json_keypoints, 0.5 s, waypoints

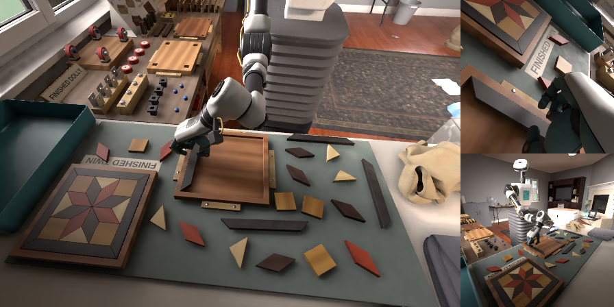R 603 -285 46, 2 0 -100, 8 -100 0, 15, tips 17 26 107, 17 68 108, 7 44 74, -10 41 66, -22 39 59. Base. Camera 974 -115 538, -63 -10 -77, -18 98 1
{"arm": {"points": [600.5, -285.6, 165.5, 601.5, -267.9, 45.5, 604.3, -302.9, 45.5], "thumb": [17.4, 25.8, 106.8], "index": [17.1, 68.1, 108.0], "middle": [6.6, 43.7, 73.8], "ring": [-10.0, 40.5, 66.2], "little": [-21.6, 39.3, 59.5]}, "base": [0.0, 0.0, 0.000]}

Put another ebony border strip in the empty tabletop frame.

{"arm": {"points": [600.8, -284.3, 165.7, 601.7, -266.7, 45.7, 604.5, -301.7, 45.8], "thumb": [16.6, 25.3, 107.2], "index": [16.8, 67.9, 107.9], "middle": [6.6, 43.7, 74.0], "ring": [-10.1, 40.6, 66.4], "little": [-21.2, 39.1, 59.5]}, "base": [0.4, 69.6, 0.048]}
